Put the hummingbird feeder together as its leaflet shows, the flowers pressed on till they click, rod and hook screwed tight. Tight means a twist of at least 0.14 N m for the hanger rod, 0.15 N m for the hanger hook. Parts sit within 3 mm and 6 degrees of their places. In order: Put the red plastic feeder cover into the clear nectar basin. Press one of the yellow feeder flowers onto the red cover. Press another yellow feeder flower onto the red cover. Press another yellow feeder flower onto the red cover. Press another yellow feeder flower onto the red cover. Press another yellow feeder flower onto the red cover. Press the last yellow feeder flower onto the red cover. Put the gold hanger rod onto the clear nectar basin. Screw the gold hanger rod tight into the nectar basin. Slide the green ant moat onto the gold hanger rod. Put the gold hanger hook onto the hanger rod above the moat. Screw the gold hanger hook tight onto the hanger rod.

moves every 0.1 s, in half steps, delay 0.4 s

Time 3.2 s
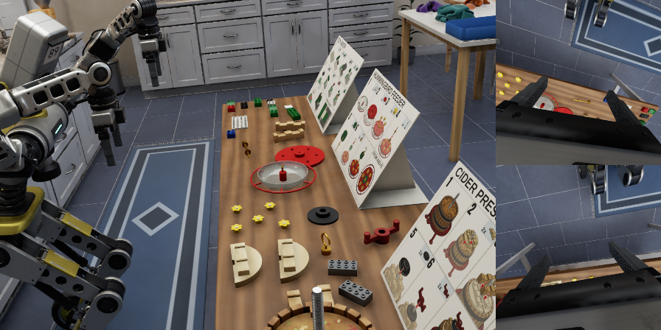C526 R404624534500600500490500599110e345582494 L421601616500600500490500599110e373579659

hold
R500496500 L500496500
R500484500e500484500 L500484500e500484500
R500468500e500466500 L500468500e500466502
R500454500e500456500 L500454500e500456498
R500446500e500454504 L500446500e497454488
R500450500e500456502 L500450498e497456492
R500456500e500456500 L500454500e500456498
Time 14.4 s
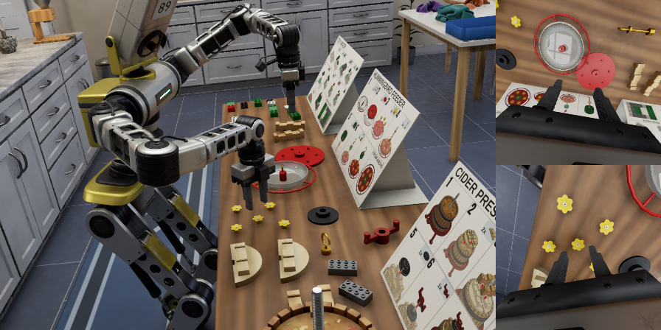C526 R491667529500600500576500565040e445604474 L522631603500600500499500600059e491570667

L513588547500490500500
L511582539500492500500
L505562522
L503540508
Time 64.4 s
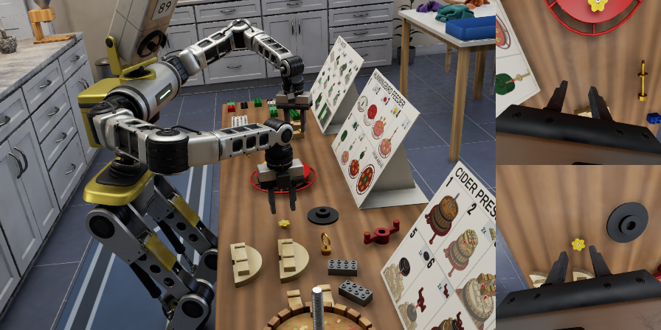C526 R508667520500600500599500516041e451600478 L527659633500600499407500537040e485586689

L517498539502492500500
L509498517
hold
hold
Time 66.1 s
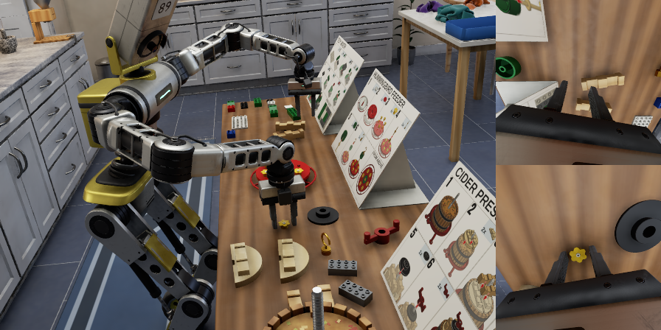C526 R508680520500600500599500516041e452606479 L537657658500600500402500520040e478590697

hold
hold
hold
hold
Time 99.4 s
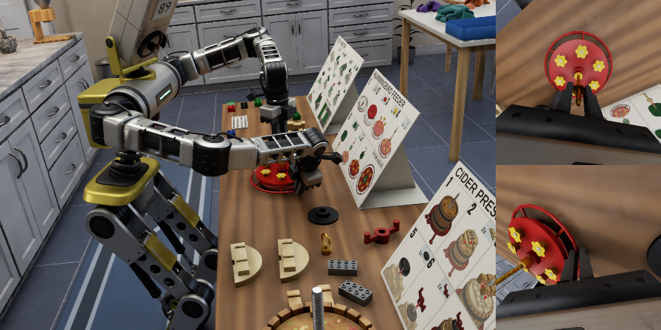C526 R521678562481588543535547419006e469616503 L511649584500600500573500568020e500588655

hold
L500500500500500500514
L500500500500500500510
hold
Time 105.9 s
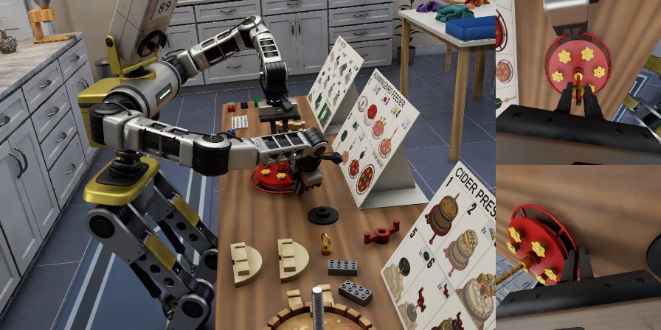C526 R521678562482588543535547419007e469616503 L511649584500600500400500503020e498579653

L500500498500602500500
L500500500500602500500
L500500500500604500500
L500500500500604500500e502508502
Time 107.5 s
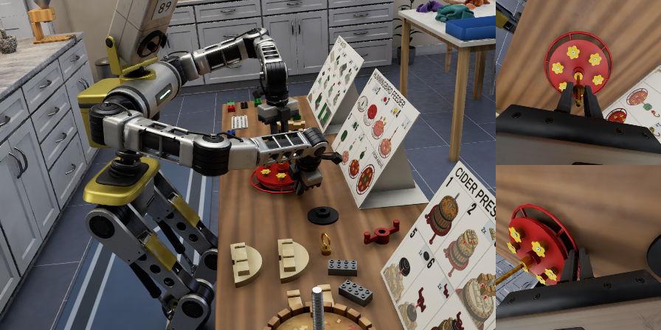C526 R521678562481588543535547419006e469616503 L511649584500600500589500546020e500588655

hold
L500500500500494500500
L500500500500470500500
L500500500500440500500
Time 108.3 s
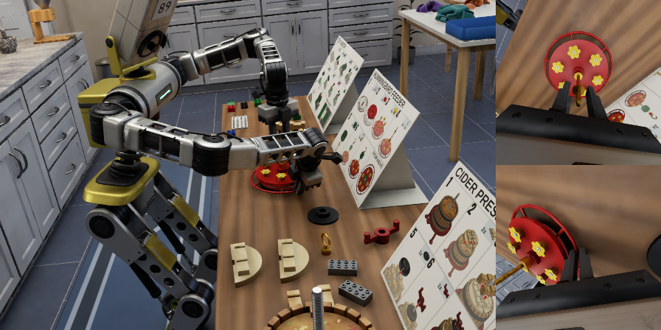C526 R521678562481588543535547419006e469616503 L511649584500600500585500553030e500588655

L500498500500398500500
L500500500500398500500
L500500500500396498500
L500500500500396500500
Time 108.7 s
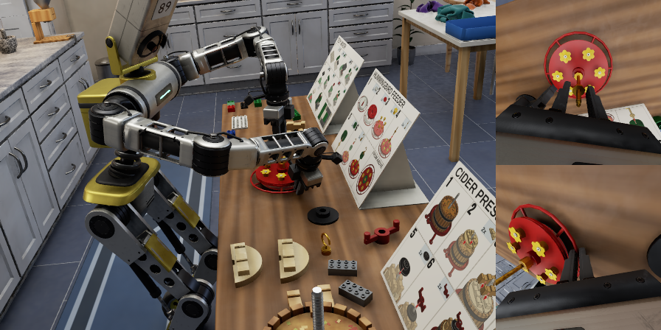C526 R521678562481588543535547419006e469616503 L511650584500600500533500594030e500586654

L500500500500398500500e496482496
L500500500500398500500
L500498498500396500500
L500500500500396500500
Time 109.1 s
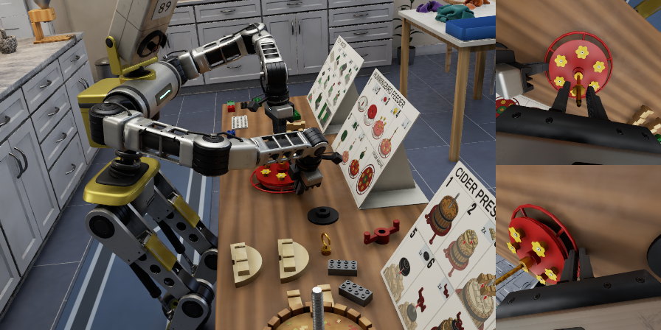C526 R521678562481588543535547419006e469616503 L511649584500600500458500591030e499584654

L500500500500398498500e494482496
L500500500500398500500
L500500500500396500500
L500500500500396500500
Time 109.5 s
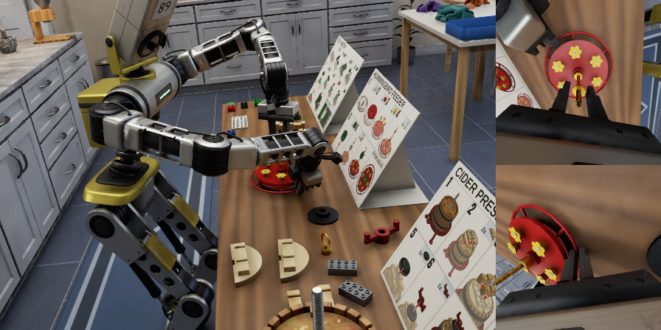C526 R521678562481588543535547419006e469616503 L511649584500600500407500537030e499581653

L500500500500398500500e492476495
L500500500500398500500
L500500500500396500500
L500500500500396500500
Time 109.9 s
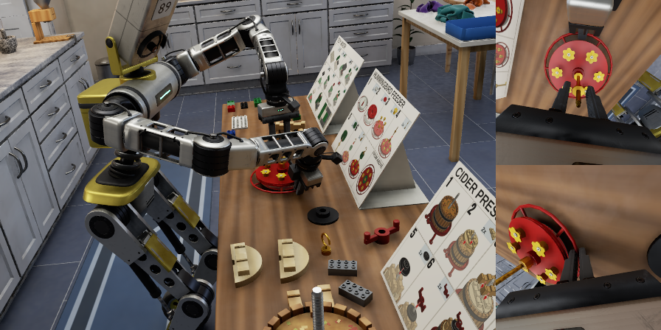C526 R521678562481588543535547419006e469616503 L511649584500600500407500463030e498578652

L500500500500398500500
L500500500500398500500
L500500500500396500500e487472487
L500498500500396500500
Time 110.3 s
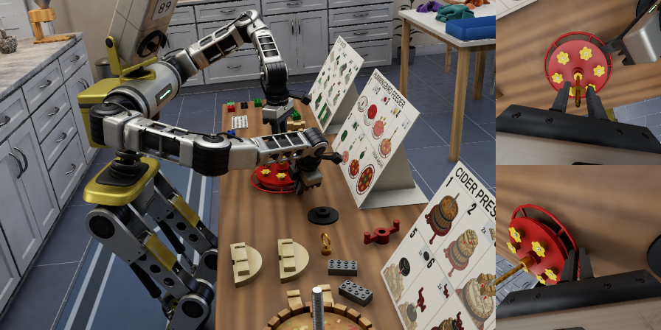C526 R521678562481588543535547419006e469616503 L511649584500600500450500413030e496573651

L500498500500398500500
L500500500500400500500
L500502500500408500500
L500500500500424500500
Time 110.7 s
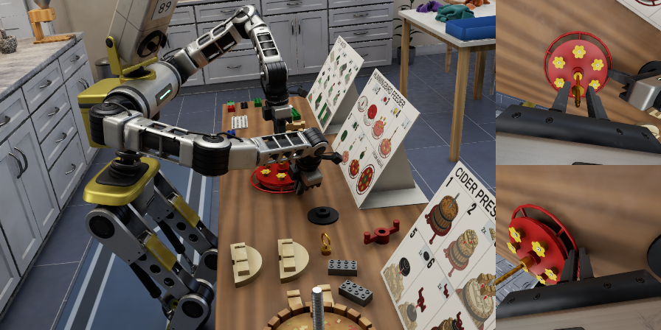C526 R521678562481588543535547419006e469616503 L511650584500600500533500406030e494569649

L498500500500456500500
hold
L500500500
L500500500500500502470
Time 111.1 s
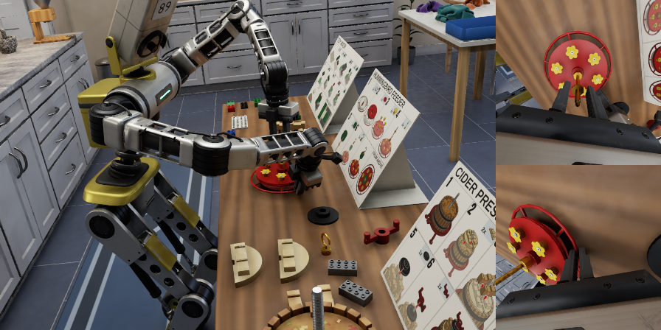C526 R521678562481588543535547419006e469616503 L511649584500600500587500451030e491564646

hold
hold
hold
L502500500500506498500
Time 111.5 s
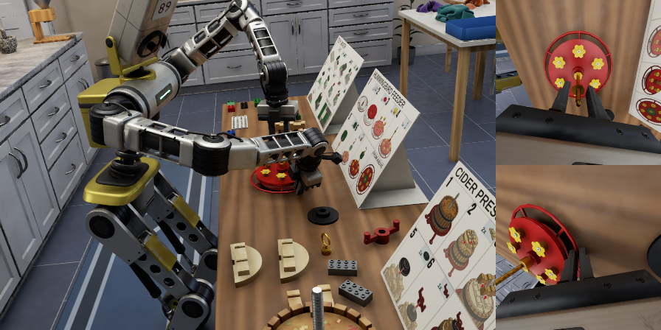C526 R521678562481588543535547419006e469616503 L511649584500600500595499469030e491562645

L502500500500530498500
L502500500500560500500
L502500500500584500500
L500500500500596500500
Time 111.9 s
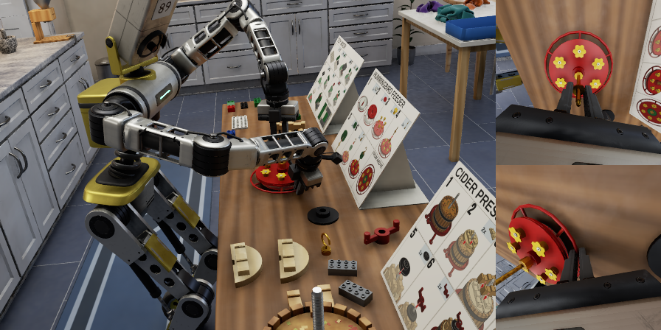C526 R521678562481588543535547419006e469616503 L511649584500600500595500470020e491563645

L500500500500602500500
L500500500500602500500
L500500500500602500500
L500500500500604500500e507516508
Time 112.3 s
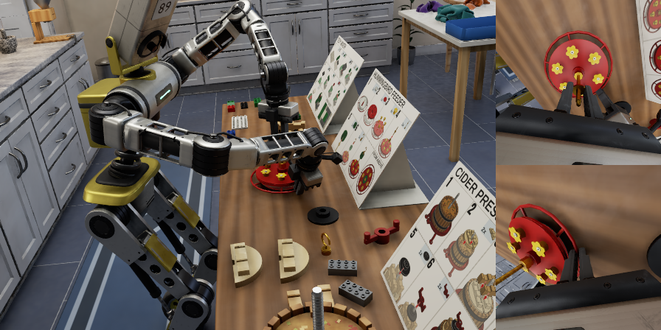C526 R521678562481588543535547419006e469616503 L511649584500600500576500436020e492566647

L500500500500604500500
L500500498500604500500
L500500498500602500500
L500500500500602500500
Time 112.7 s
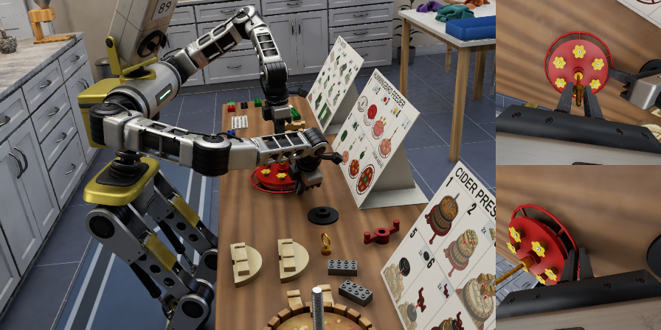C526 R521678562482588543535547419007e469616503 L511649584500600500512500401020e495571650

L502500500498604500500
L500500500498604500500e504512506
L500500498500602500500
L500500498500604500500
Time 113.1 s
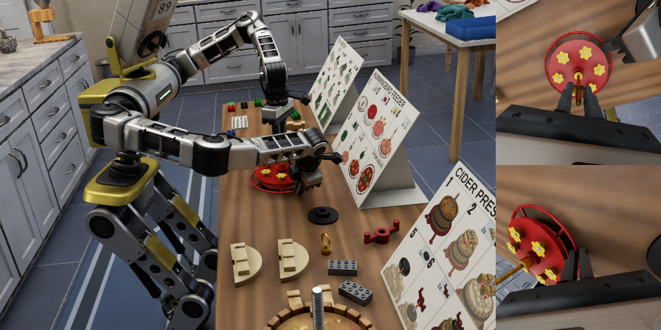C526 R521678562482588543535547419007e469616502 L511649584500600501440501420020e497575651

L500500498500604500500
L500500500498602500500
L500500500500602500500
L500500498500604500500e502508502
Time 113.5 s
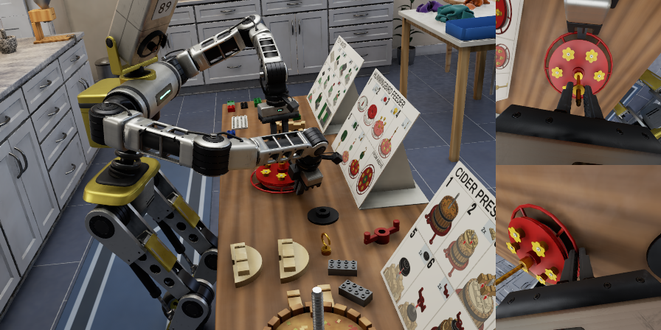C526 R521678562482589543535547419007e469616503 L511649584500600500401500484020e498578653

L500500498500604500500
L500500498500604500500
L500500500500604500500
L500500500500602500500
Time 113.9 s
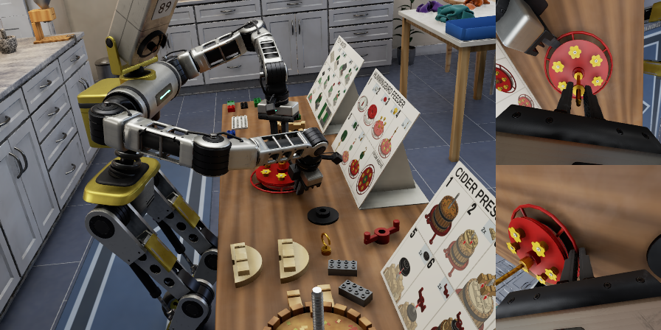C526 R521678562481588543535547419007e469616503 L511650584500600500417500556020e499582654

L500500500500602500500
L500500500500604500500e502508500
L500500500500604500500
L500500500500602500500
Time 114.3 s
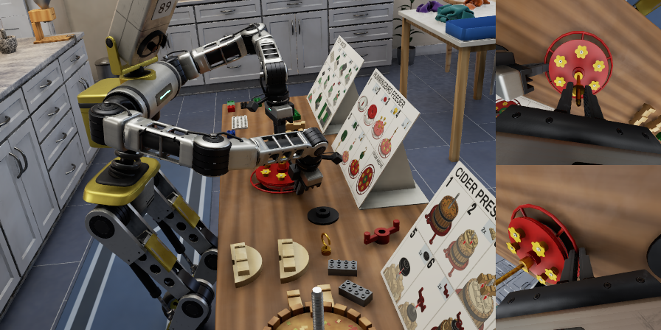C526 R521678562481588543535547419007e469616503 L511650584500600500479500598020e500585654

L500500500500590500500
L500500500500574500500
L500500500500544500500
L500500500500516500500
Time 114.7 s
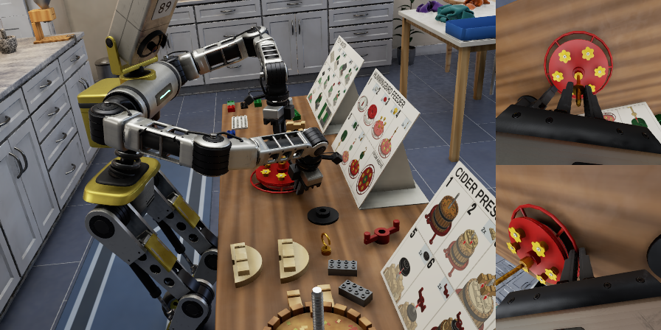C526 R521678562481588543535547419006e469616503 L511650584500600500553500585020e500587655

hold
hold
L500500500500500500514
L500500500500500500510
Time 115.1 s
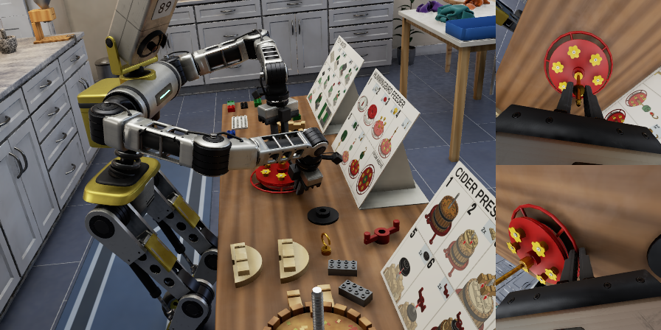C526 R521678562481588543535547419006e469616503 L511650584500600500588500547020e501589655

hold
hold
L500500500500484500500e498490500
L500500500500456500500
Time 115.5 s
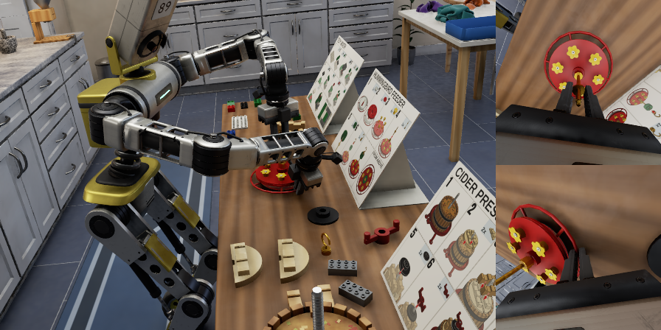C526 R521678562481588543535547419006e469616503 L511650584500600500589500546032e501590655

L500500500500428500500
L500500500500408500500
L500500500500400500500
L500500500500398500500e498488498
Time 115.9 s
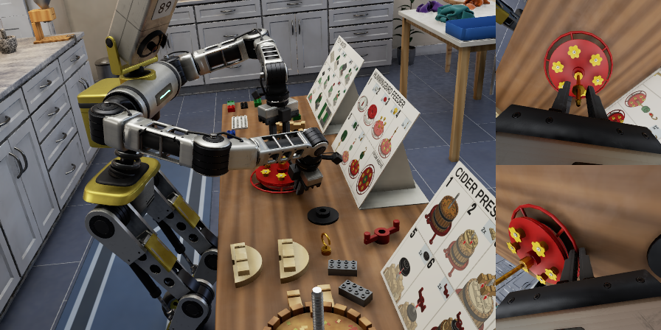C526 R521678562481588543535547419006e469616503 L511650584500600500585500553030e500589655

L500500500500396500500
L500498500500396500500
L500500500500398500500e496484498
L500500500500398500500
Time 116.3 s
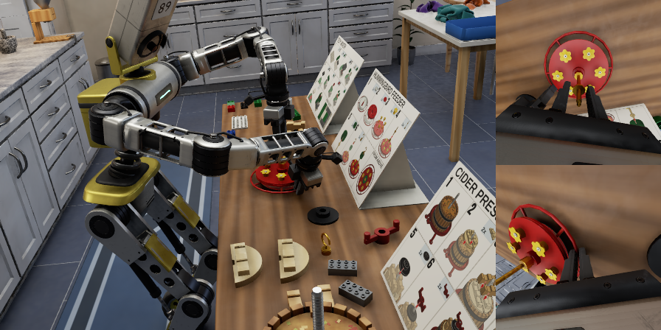C526 R521678562481588543535547419006e469616503 L511650584500600500533500594030e500587655

L500500500500396500500
L498500500500396500500
L500500500500398500500
L500500500500398500500e496484496
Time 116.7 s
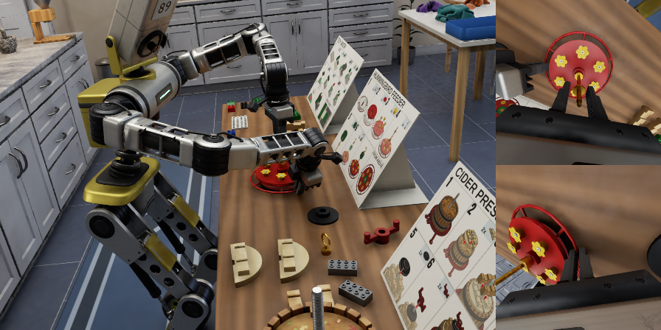C526 R521678562481588543535547419006e469616503 L511650584500600500459500591030e500584654

L500500500500396500500
L500498500500396498500
L500500502500398500500e494480496
L500500500500398500500
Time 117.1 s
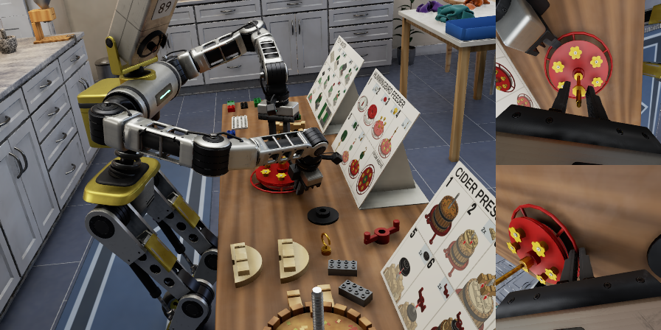C526 R521678562481588543535547419006e469616503 L511650584500600500407500537030e499582654

L500500500500396500500
L500500500500396500500
L500500500500398500500
L500500500500398500500e491478491
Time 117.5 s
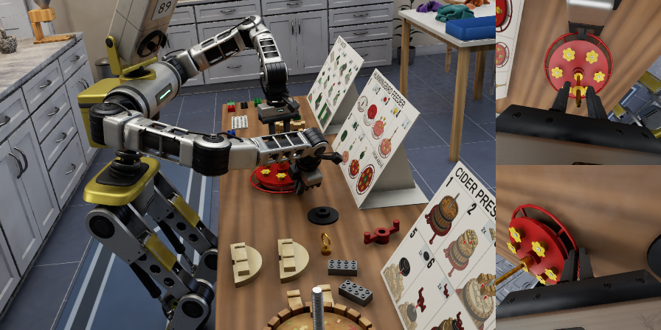C526 R521678562481588543535547419006e469616503 L511650584500600500407500463030e498578653

L500500500500396500500
L500500500500396500500
L500500500500398500500
L500500500500398500500
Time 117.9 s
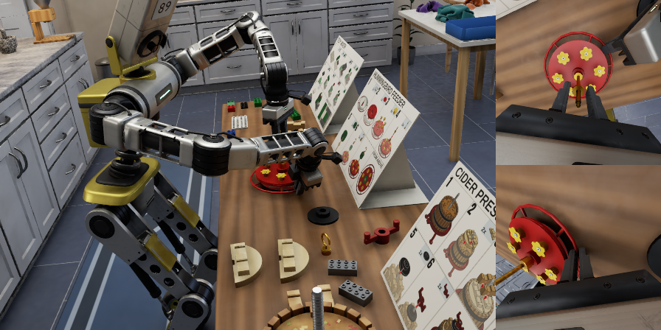C526 R521678562481588543535547419006e469616503 L511650584500600500458500409030e497575652

L500500500500396500500
L500500500500396500500e487472483
L500500500500404500500
L500498500500416500500
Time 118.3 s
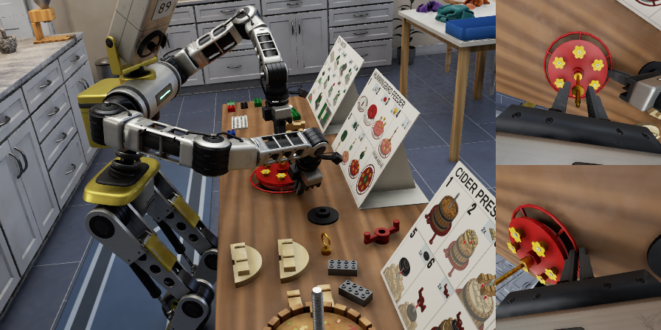C526 R521678562481588543535547419006e469616503 L511650584500600500533500405030e495570650

L500500500500440500500
L500500500500472500500
hold
L500500500500500500500
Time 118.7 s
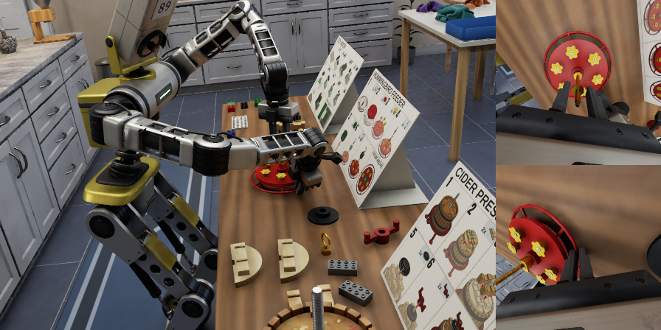C526 R521678562481588543535547419006e469616503 L511650584500600500587500451030e492565647

L500500500500500500470
hold
hold
hold
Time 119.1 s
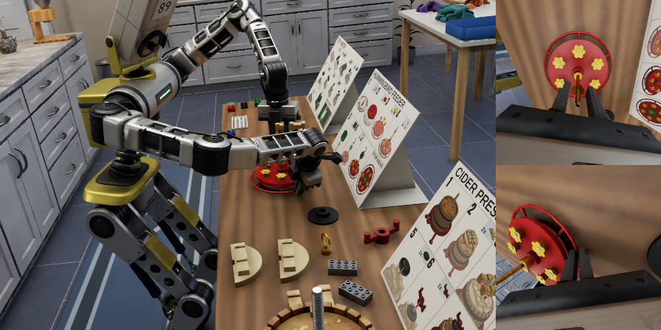C526 R521678562481588543535547419006e469616503 L511650584500600500595500469030e491563646

L500500500500518500500
L500500500500546500500
L500500500500574500500
L500500500500592500500
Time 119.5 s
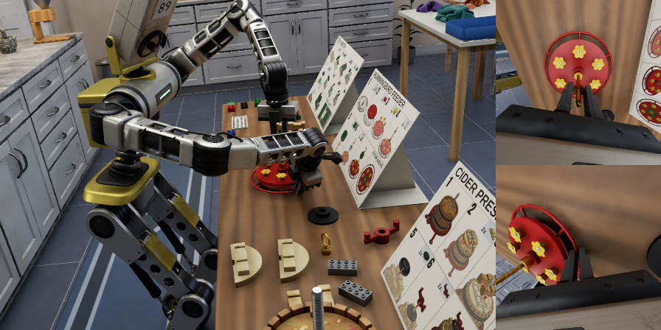C526 R521678562482588543535547419006e469616503 L511650584500600500595500470020e491563646

L500500500500602500500
L500500500500606500500
L500500500500606500500
L500500500500604500500
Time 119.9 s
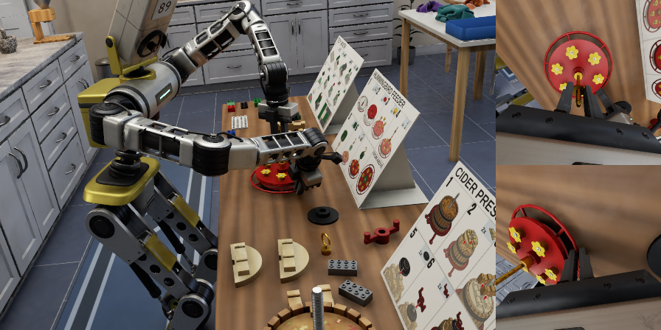C526 R521678562482588543535547419006e469616503 L511650584500600500576500435020e492565647

L500500498500604500500e506516506
L500498498500606500500
L500500498500606500500
L500500500500606500500
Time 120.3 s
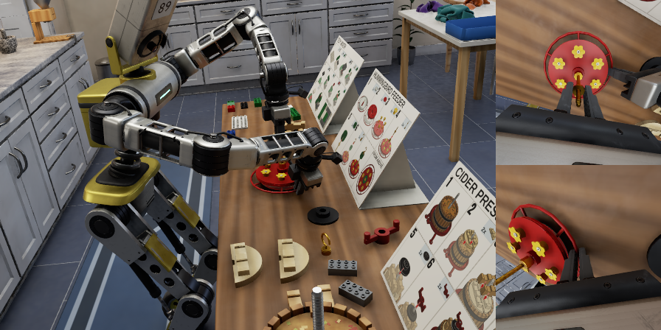C526 R521678562482588543535547419006e469616503 L511650584500600500509500400020e495571650

L500500500500604500500
L500500500500604500500
L500500500500606500500e504512504
L500500500500606500500
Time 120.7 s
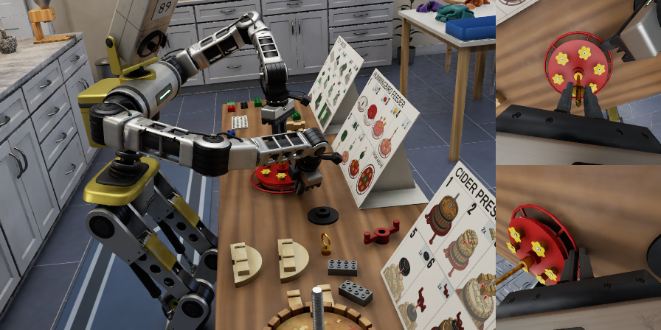C526 R521678562481588543535547419007e469616503 L511650584500600500437500423020e497575652

L500500500500606500500
L500500500500606500500
L500500500500606500500
L500500498500604500500e502510502
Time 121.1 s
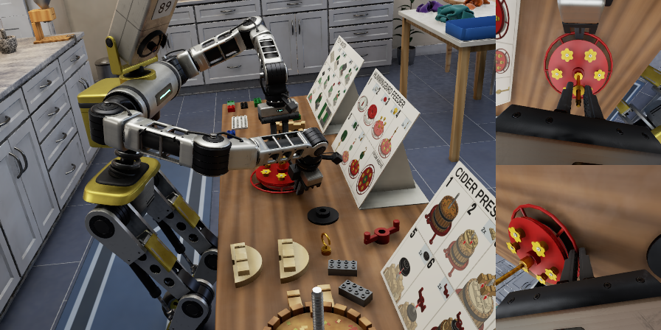C526 R521678562481588543535547419007e469616503 L511650584500600500402500480020e498579653

L500500498500604500500
L500500498500606500500
L500500500500606500500
L500500500500606500500e502510502
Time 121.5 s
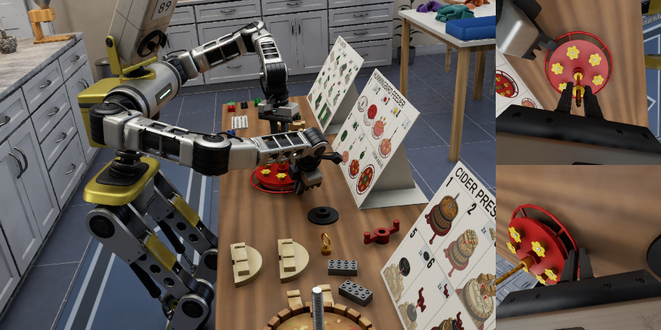C526 R521678562481588543535547419006e469616503 L511650584500600500422500562020e499583654

L500500500500606500500
L500500500500604500500
L500498500500598500500
L500498500500588500500e500502502
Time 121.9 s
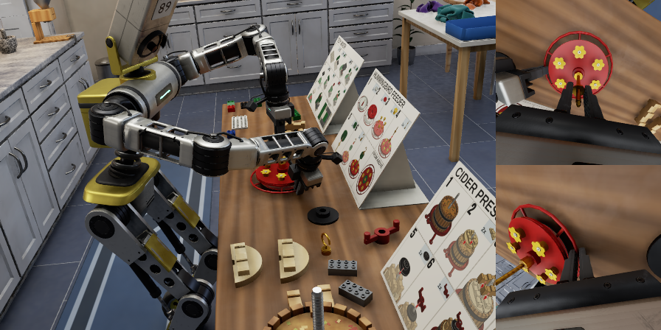C526 R521678562481588543535547419006e469616503 L511650584500600500488500599020e500586654

L500500498500564500500
L498500498500532500500
hold
hold
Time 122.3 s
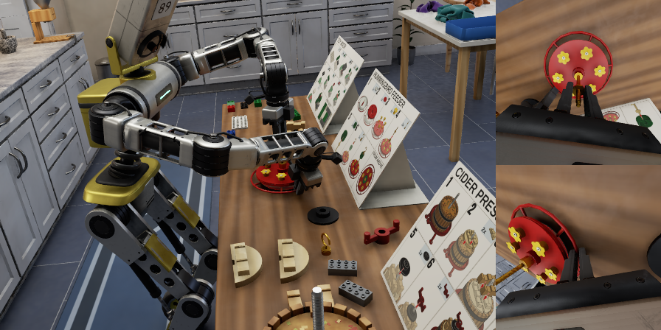C526 R521678562482588543535547419007e469616503 L511650584500600500557500582020e500588655

R500500500500498500514 L498500500500504502523
R500500500500498500510
hold
R500500500
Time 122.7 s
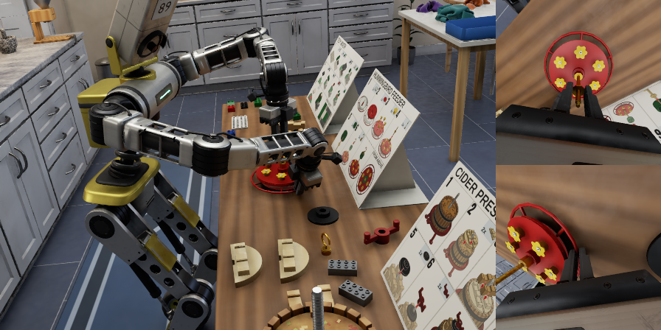C526 R521678562482588543535547419007e469616502 L511650584501600500572499569021e500588655

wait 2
R500498498 L502500500500494500500
R504486494 L500500500500470500500
R507472487 L500500500500442500500
R509454479 L500500500500418498500
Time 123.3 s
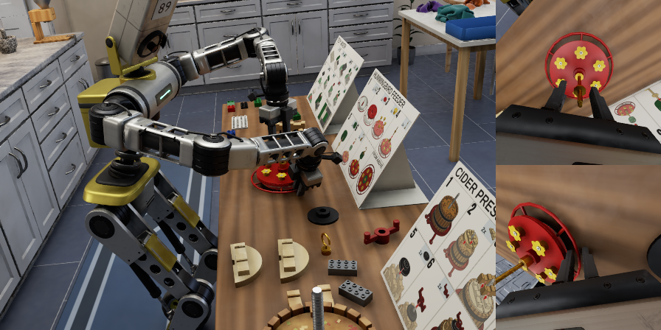C526 R521678562481588543535547419017e469616503 L511650584500600500574500568044e500588655

R508440473500500500522 L500500500500404498500
R508434471500492498500 L500500500500400500500e498488496
R506442468498484494500 L500500500500398500500
R505464460497474492500 L500500500500398500500
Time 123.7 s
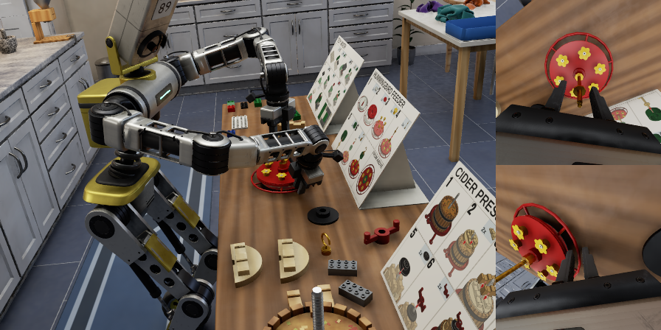C526 R521675560481588543535547419017e469614502 L511650584500600500557500582044e500588655

R505486452497466490500 L500500500498398500500
R505498448495464488500 L500500500498398500500e496482498
R504498446495464488500 L500500500500398500500
R504498444495464488500 L500500498500398500500
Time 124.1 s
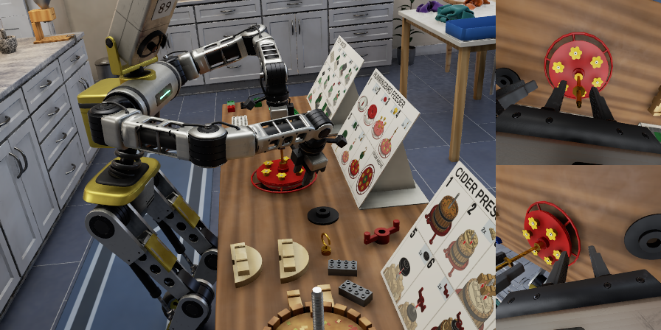C526 R523662554481589541541545421039e469608500 L511650584500600500488500599044e500585654

R506500443495464488500 L500500500500398500500
R506500445495464488500 L500500500500398500500
R506500445495464488500 L500500500500398500500e494480496
R504500446495464488500 L500500500500398500500
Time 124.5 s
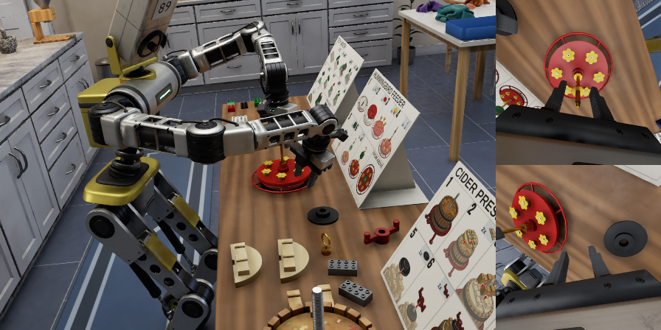C526 R524660543479592534563539433039e468606499 L511650584500600500423500564044e499582654

R506498445495464488500 L500498500500398500500
R506498445495464488500 L500498500500398500500
R507498447495464488500 L500500500500398500500
R506500445495462488500 L500500500500398500500e493480492
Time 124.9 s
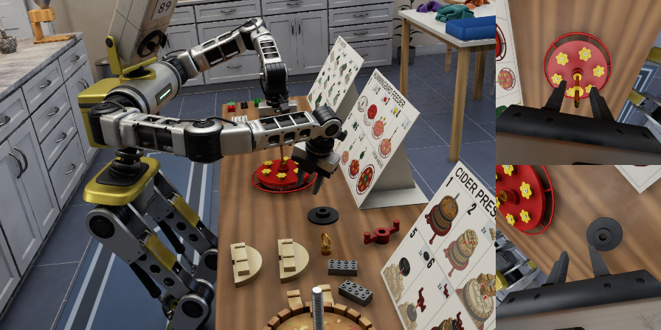C526 R525660531479595525582531452039e468605497 L511650584500600500400500494044e498580653

R508498445495464488500 L500500500500400500500
R508498445495464488500 L500500500500410500500
R509498447495464488500 L500498500500426500500
R509500447495464488500 L500484500500452500500
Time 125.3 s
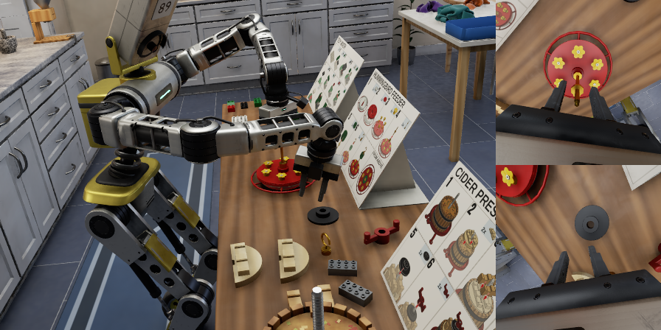C526 R526659520482597516594522475039e466603495 L511650584500600500431500427044e497576652

R508498445495464488500 L500466500500474500500
R506498445495464488500 L500438500500480500500
R509498447495464488500 L502418504500474500540
R509498447495464488500 L509426519500468500540e475462518
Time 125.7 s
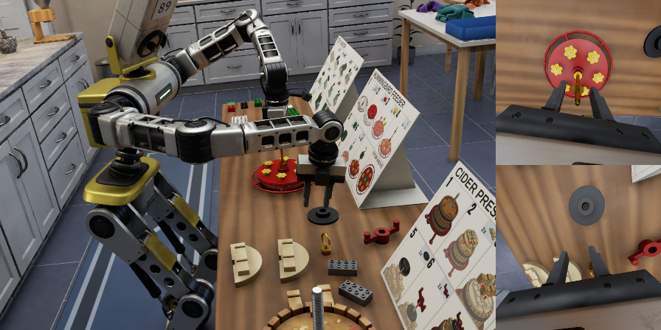C526 R528659508487599509599513501039e464602492 L511650584500600500490500401044e496573651

R509502451495466488500 L519448539500464500540
R506514466497476492500 L530474556500462500526
R503524484498488496500 L537496568500462500500
R502518496 L539512572500462502500
